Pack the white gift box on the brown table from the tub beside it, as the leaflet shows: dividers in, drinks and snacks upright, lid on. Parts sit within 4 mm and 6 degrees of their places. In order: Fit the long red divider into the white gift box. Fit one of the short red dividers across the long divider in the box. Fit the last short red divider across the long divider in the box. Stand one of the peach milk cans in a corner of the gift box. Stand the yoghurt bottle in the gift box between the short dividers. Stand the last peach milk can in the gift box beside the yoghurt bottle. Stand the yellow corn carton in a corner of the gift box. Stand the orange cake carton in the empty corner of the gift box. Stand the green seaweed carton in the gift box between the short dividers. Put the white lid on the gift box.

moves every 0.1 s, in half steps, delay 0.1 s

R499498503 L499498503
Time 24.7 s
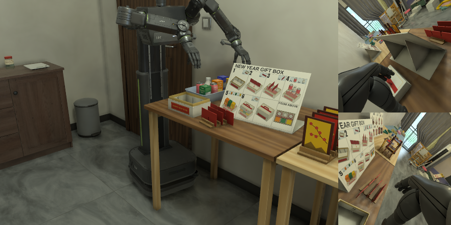C520 R530585655500600500550500414080t513490603i518589604m503590605r489590602l476588586e444524668 L603600717500600500449500586081t513510603i518411604m503411605r489410602l476412586e545503728

B497497500
B491490500
B481480500
B472470500
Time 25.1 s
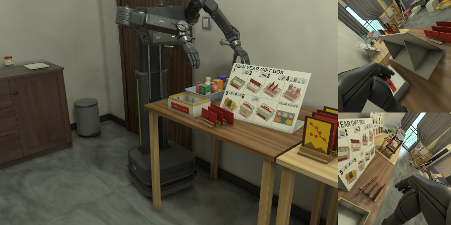C520 R528585655499600500551501414080t513490603i518589604m503590605r489590602l476588586e442523669 L601601718499600500449499586081t513510603i518411604m503411605r489410602l476412586e543503729

B465462501
B460456501
B457453500
L502502499 B456453500
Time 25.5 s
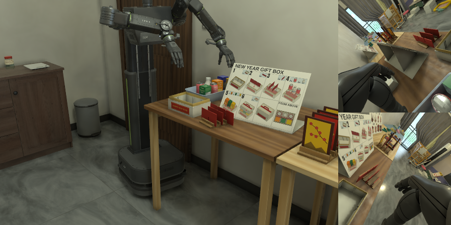C520 R505584661500600500551500414080t513490603i518589604m503590605r489590602l476588586e422523673 L578600723500600500449500586081t513510603i518411604m503411605r489410602l476412586e522502733

B459456501
B463460501
B469467500
B477475500
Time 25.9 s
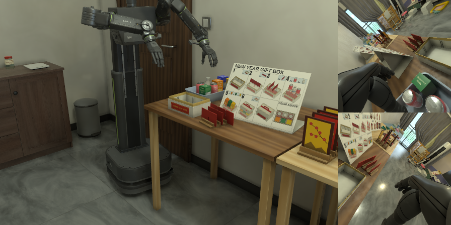C520 R481585666500600500551500414080t513490603i518589604m503590605r489590602l476588586e398524678 L554600728500600500449500586081t513510603i518411604m503411605r489410602l476412586e498503739

B487486500
B496494500
B503494500
B508487501
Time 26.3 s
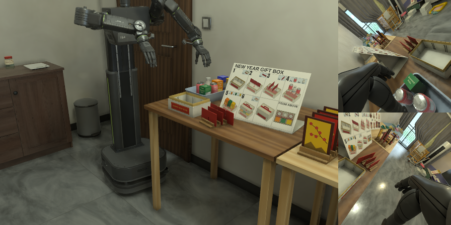C520 R474585667500600500551500414080t513490603i518589604m503590605r489590602l476588586e389524680 L547600729500600500449500586081t513510603i518411604m503411605r489410602l476412586e489503741

B512477502
B515468502
B519461502
B522455502
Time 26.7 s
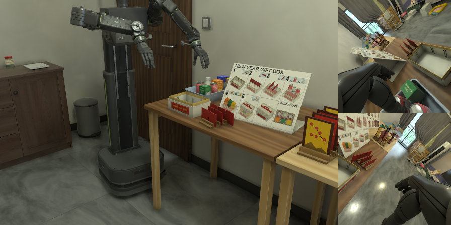C520 R469585658500600500551500414080t513490603i518589604m503590605r489590602l476588586e383524672 L542600720500600500449500586081t513510603i518411604m503411605r489410602l476412586e483503733

B525449503
B528444503
B530440503
B532438503
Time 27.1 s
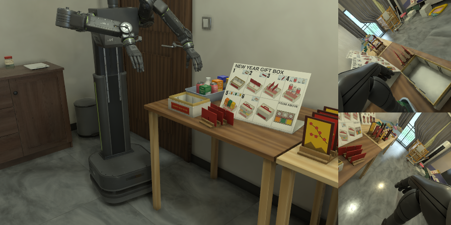C520 R459585640500600500552500414080t513490603i518589604m503590605r489590602l476588586e372524652 L531600703500600500448500586081t513510603i518411604m503411605r489410602l476412586e472503714

B532436504
B532436503
B532436503
B531438503
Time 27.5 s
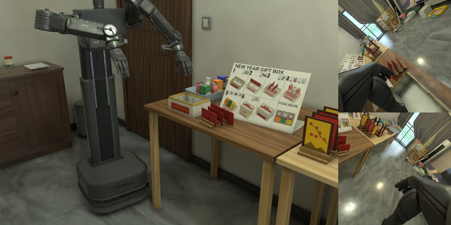C520 R442585612500600500553500415080t513490603i518589604m503590605r489590602l476588586e357524627 L513600676500600500447500585081t513510603i518411604m503411605r489410602l476412586e456503689

B529441504
B527446503
B525451503
B522457502
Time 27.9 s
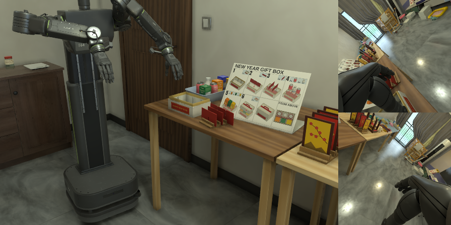C520 R428585589500600500553500415080t513490603i518589604m503590605r489590602l476588586e344524602 L500600654500600500446500584081t513510603i518411604m503411605r489410602l476412586e442503666

B518464502
B514472501
B510480501
B506488501
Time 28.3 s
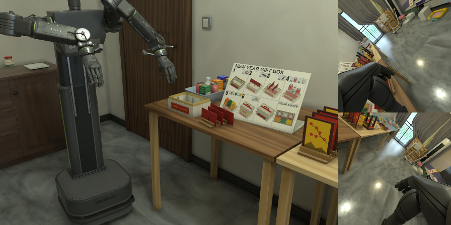C520 R421585576500600500554500416080t513490603i518589604m503590605r489590602l476588586e335523587 L492600641500600500446500584081t513510603i518411604m503411605r489410602l476412586e434503651

B503495501
B506498501
B514496501
B524492502
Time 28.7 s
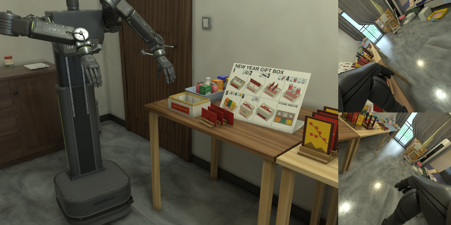C520 R421584574500600500554500416080t513490603i518589604m503590605r489590602l476588586e334523583 L491600639500600500446500584081t513510603i518411604m503411605r489410602l476412586e432503648

B532488503
B539485504
B545483504
B549481504
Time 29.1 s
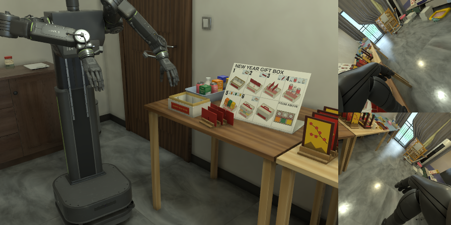C520 R426585558500600500555500416080t513490603i518589604m503590605r489590602l476588586e338524570 L496600624500600500445500584081t513510603i518411604m503411605r489410602l476412586e436503635

B552481505
B553480505
B553481505
B551481505
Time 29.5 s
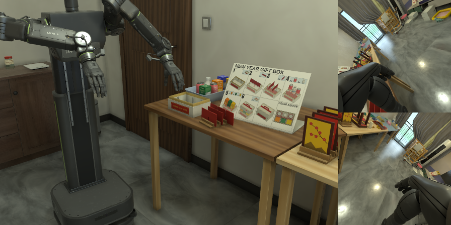C520 R433585537500600500556500417080t513490603i518589604m503590605r489590602l476588586e345524547 L502600603500600500444500583081t513510603i518411604m503411605r489410602l476412586e442503614

B549482505
B544484504
B538486504
B530489503
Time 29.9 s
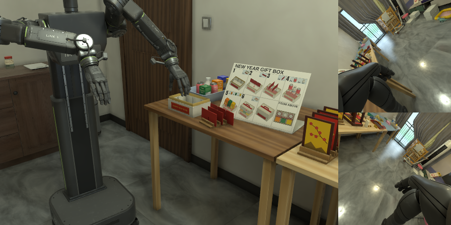C520 R439585517500600500557500418080t513490603i518589604m503590605r489590602l476588586e352523526 L508600584500600500443500582081t513510603i518411604m503411605r489410602l476412586e447503594

B523491502
B514495501
hold
hold
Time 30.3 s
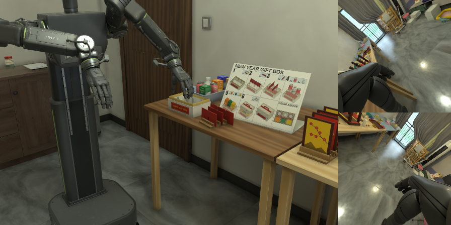C520 R442585508500600500558500418080t513490603i518589604m503590605r489590602l476588586e355523515 L510600576500600500442500582081t513510603i518411604m503411605r489410602l476412586e450503583

hold
hold
hold
hold
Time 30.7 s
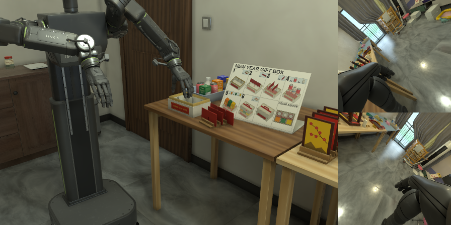C520 R442584510500600500558500418080t513490603i518589604m503590605r489590602l476588586e355523515 L510600577500600500442500582081t513510603i518411604m503411605r489410602l476412586e451503584

hold
hold
hold
R499502503 L499504503
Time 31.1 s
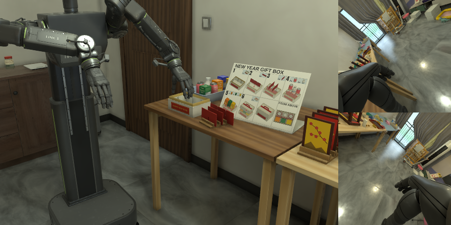C520 R442585509500600500558500418080t513490603i518589604m503590605r489590602l476588586e355524515 L510600577500600500442500582081t513510603i518411604m503411605r489410602l476412586e451503583

R501514502e503518501 L500516500e502518499
R501532502e503534501 L500532500e502534499
R499548503e502550499 L499548503e502548499
R499560503e502558499 L499560503e505560497
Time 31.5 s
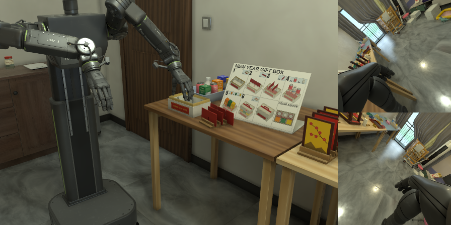C520 R443588509500600500558500418080t513490603i518589604m503590605r489590602l476588586e356526515 L510604577500600500442500582081t513510603i518411604m503411605r489410602l476412586e451505583

R499562503e502560499 L499562503e505562497
R499558503e503556501 L499558503e504560498
R498554501e502556499 L499554503e502556499
R499550503e502552499 L499550503e502554499
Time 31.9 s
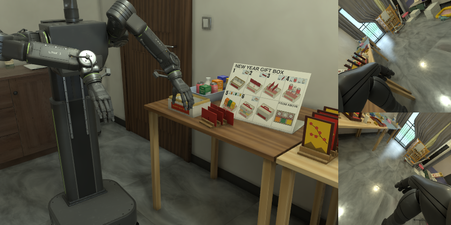C520 R442599509500600500558500418080t513490603i518589604m503590605r489590602l476588586e356536515 L510614577500600500442500582081t513510603i518411604m503411605r489410602l476412586e451515583

R499544503e502550499 L499546503e500550500
R499546503e503550501 L499548503e500550500
R499548503e503552501 L499548503e500552500
R498550501e502554499 L499550503e500552500
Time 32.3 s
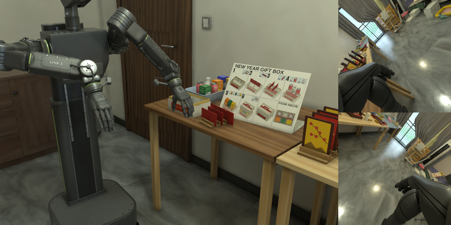C520 R442607509500600500558500418080t513490603i518589604m503590605r489590602l476588586e356544515 L510623577500600500442500582081t513510603i518411604m503411605r489410602l476412586e451524583

R500542500e500548500 L501542502e499546503
R501528502e501538502 L498528501e497534504
R499512503
L499502503
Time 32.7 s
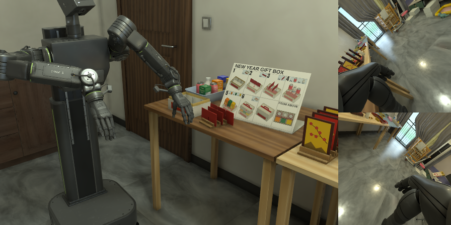C520 R443614509500600500558500418080t513490603i518589604m503590605r489590602l476588586e355553515 L510630577500600500442500582081t513510603i518411604m503411605r489410602l476412586e451532583

hold
hold
hold
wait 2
Lr500506501l500501500
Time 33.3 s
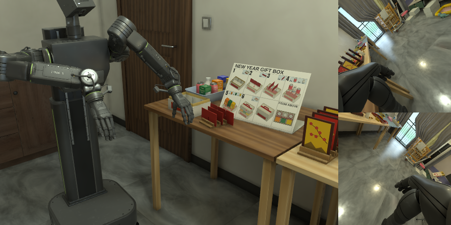C520 R442615509500600500558500418080t513490603i518589604m503590605r489590602l476588586e355553515 L510630577500600500442500582081t513510603i518411604m503411605r489410602l476412586e451533583

Li501500500m501500500r500528499l501515506
Li502500500r501552479l504541500
Lm502500500r502547457l506552479
Lr500526459l504537462
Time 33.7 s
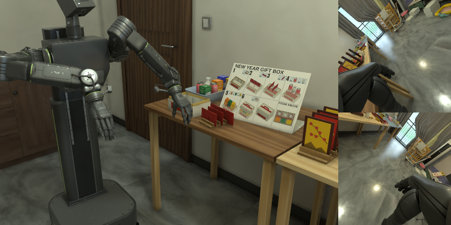C520 R442615509500600500558500418080t513490603i518589604m503590605r489590602l476588586e355553515 L510630577500600500442500582081t513510603i519411604m504411605r492453592l479442591e451533583

Lr500505475l501514466
Lr501500494l500500484
Lr501500498l500500494
L501490502500498500500r501500498l500499498e503488507
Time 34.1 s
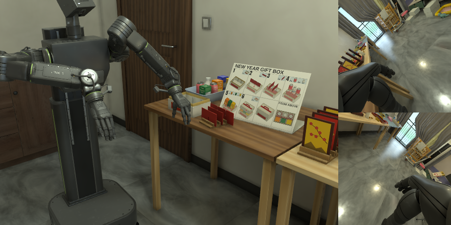C520 R442615509500600500558500418080t513490603i518589604m503590605r489590602l476588586e355553515 L510630577500600500442500582081t513511603i520411604m505411605r491467558l482467553e451533583

L503468505498492501500r500500497l501500498e503460521
L510446513498482501500t500495501i500508501m500505500e505438535
L523430525496470502500t500490501i500513501m500511500e508426545
L535432537495462504500t500488501i500514501m500512500e517428551
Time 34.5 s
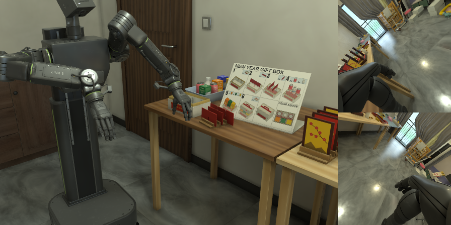C520 R442615509500600500558500418080t513490603i518589604m503590605r489590602l476588586e355554515 L511624578500600500437500578080t513508604i520416605m505413605r492467556l482467550e451527586

L547440549494456505500t500487500i500511500m500512500e532436558
L558452557493454503500t500488500i500511500m500512500e547444562
L565462563495454503500t500488500i500510500m500512500e556450569
L567472568495456503500t500487500i500511500m500512500e564458572
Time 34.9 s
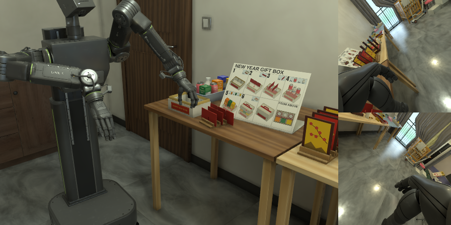C520 R442615509500600500558500418080t513490603i518589604m503590605r489590602l476588586e355554515 L520614586498600495419501559049t513492605i520432606m505429605r492467555l482467550e455515596

L568478570495456503500t500489500i500512500m500512500e564468572
L571484573494456501500t500490500m500512500e558482559
L571490573494454501500t500491500i500506500m500505500e552494544
L572496574496454500500t500497500i500504500m500505500e547506531
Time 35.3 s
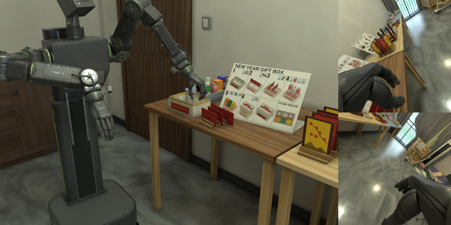C520 R442615509500600500558500418080t513490603i518589604m503590605r489590602l476588586e355554515 L532611598498600491407502536022t513479605i520445606m505444606r492467555l482467550e466509609

L571500573495454498500t500496500e546514523
L572506574495454498500t500494498i500505498m500505498l500500499e546520518
L571510573495454498500t500499500i500500499m500501500l500501500e548526513
L571514573495454498500t500499500i500499500l500501500
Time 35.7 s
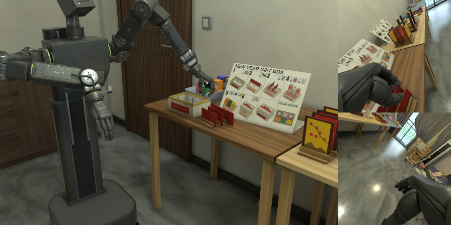C520 R442615509500600500558500418080t513490603i518589604m503590605r489590602l476588586e355554515 L544611610501599487400502509011t513473604i520449605m505448605r492467555l482467550e474510615

L570520569494454496500t500501501l500500501
L566526566494454496500l500499500
L563532563494454496500
L558540557496456495500e540566477
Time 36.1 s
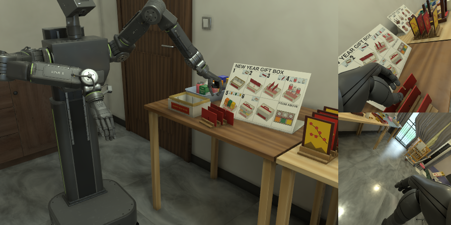C520 R443615509500600500558500418080t513490603i518589604m503590605r489590602l476588586e355553515 L556615622506599485402503481014t513474605i520447605m505447605r492467555l482467550e482515617

L550552550495456494500e535580462
L538556540496460495500e526584452
L523554525496466495500
L511542515498476496500
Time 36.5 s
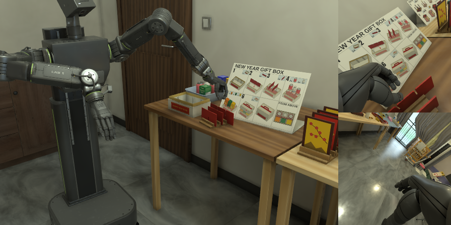C520 R443615509500600500558500418080t513490603i518589604m503590605r489590602l476588586e355554515 L564623630511598484409504460014t513474605i520447605m505447605r492467555l482467550e489527613

L503526505
hold
hold
hold
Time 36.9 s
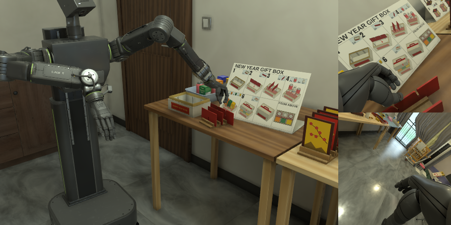C520 R443615509500600500558500418080t513490603i518589604m503590605r489590602l476588586e355554515 L566628632514598484413504450014t513474605i520447605m505447605r492467555l482467550e491534609

hold
hold
L496498502
L496496502
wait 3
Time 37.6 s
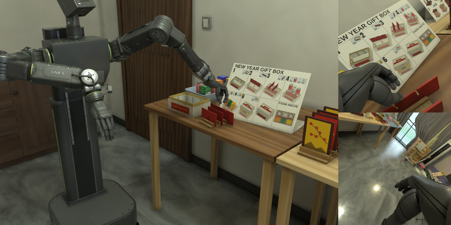C520 R443615509500600500558500418080t513490603i518589604m503590605r489590602l476588586e355554515 L566628632514598484413505450014t513474605i520447605m505447605r492467555l482467550e490534609

L493508499500498500500
L490520498
L490536498e496548467
L493544499e498556468
L496542500e502554475
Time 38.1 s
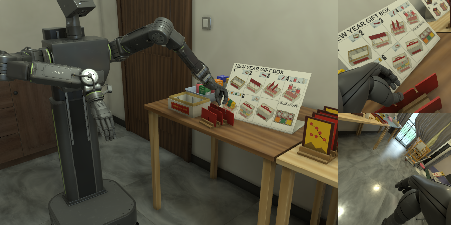C520 R442615509500600500558500418080t513490603i518589604m503590605r489590602l476588586e355554515 L565631632514598484414505450014t513474605i520447605m505447605r492467555l482467550e490537606

L496536502t500496500i500503500m500503500e505542487
L498522501t500494500i500505500m500506500e503528492
L498512501t500494500i500505500e503516496
Lt500494500i500505500m500506500e502508499
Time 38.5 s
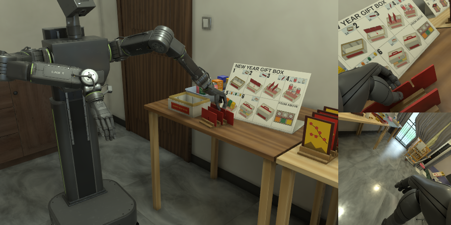C520 R443615509500600500558500418080t513490603i518589604m503590605r489590602l476588586e355553515 L565638631514598484414504450008t513471605i520450605m505450606r492467555l482467550e490545603

Lt500494500i500505500m500506500
Lt500498500i500505500m500501500
Lt500495498i500501499m500502498
Lt501490496i499503498m499504497r500499499l500500499
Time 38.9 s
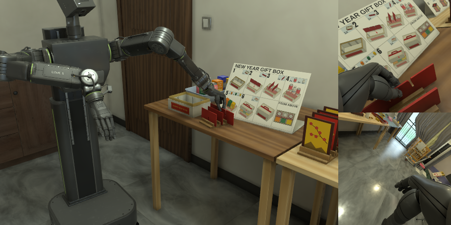C520 R442615509500600500558500418080t513490603i518589604m503590605r489590602l476588586e355554515 L565638631514598484414505450000t513467606i520455606m506455607r492467555l482467550e490546603

L498496501t501486494i499504497m499506496r500500497l501500498
L498476501m499506497
L497452504t501488496i499505498r500500498l501500498
L488422512499498498500t501489496m500507497r500500498l500500498
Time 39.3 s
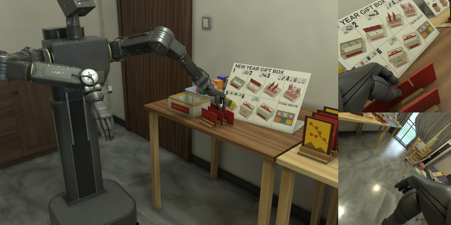C520 R443615509500600500558500418080t513490603i518589604m503590605r489590602l476588586e355554515 L565638631514598484414504450000t513465604i520454605m505454605r492466553l482467548e490545603

L477404526499494498500r500500498
L458404546500492500500
L442416565500490500500i498506498m499506497r500500498l500499498
L428434582501490502500e469434519
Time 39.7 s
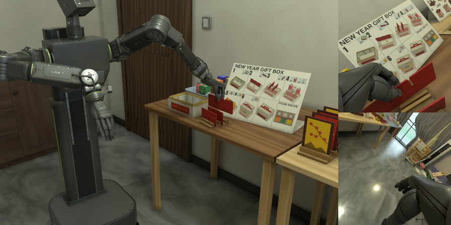C520 R443615509500600500558500418080t513490603i518589604m503590605r489590602l476588586e355553515 L562623635516598485415505447000t513466605i520454605m506455605r492467551l482467546e486531606

L422448589500490500500e472448515
L418460594500490500500r500499498l500499498e480462514
L417470596500490500500e488474512
L414480600501488502500e499486512
